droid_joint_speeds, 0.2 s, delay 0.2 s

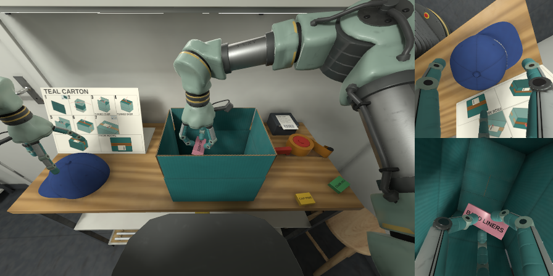R joints 117 8 -107 97 -91 90 66, 444 26 1013, -1 0 -100, -98 21 0, 29, tips 0 -20 144, 22 10 145, -22 9 145. L joints 123 73 -126 89 -113 104 70, 442 529 956, 0 0 -100, 0 100 0, 142, tips 0 82 147, 71 -41 147, -71 -41 147. Torso joints 328. Base. Head 0 45. Camera 107 3 1366, 71 0 -71, 0 -100 0

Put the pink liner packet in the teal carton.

[-0.34, -0.08, -0.17, 0.02, -0.29, -0.31, 0.14, 0.90, 0.000, 0.000, 0.000, 0.000, 0.000, 0.000, 0.000, 0.000, 0.000, 0.00, 0.00, 0.00, 0.00, 0.00, 0.00, 0.00, 0.00, 0.000, 0.000, 0.000, 0.000, 0.000, 0.000, 0.000, 0.000, 0.000, 0.000, 0.000, 0.000, 0.00, 0.00, 0.00]
